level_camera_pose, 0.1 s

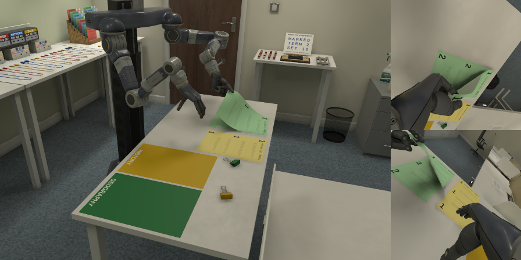R -8 602 1383, -14 99 4, 97 14 -22, 96, tips 15 -12 123, 21 106 124, 4 107 126, -12 107 122, -28 104 102. L 207 576 1593, 68 25 -69, 17 -97 -18, 0, tips 16 -38 125, 18 -52 126, 6 -45 62, -11 -43 56, -22 -42 51. Base. Camera 1490, 1 45 89, 100 -3 0
R498650596486599504597514478096t500500500i500500500m500500500r500500500l500500500 L552644648568525431517403482000t500500500i500500500m500500500r500500500l500500500 B500500500

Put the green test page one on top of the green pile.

R509652601486599504596514476096 L548653653567530432521405478000t500489496i501512495
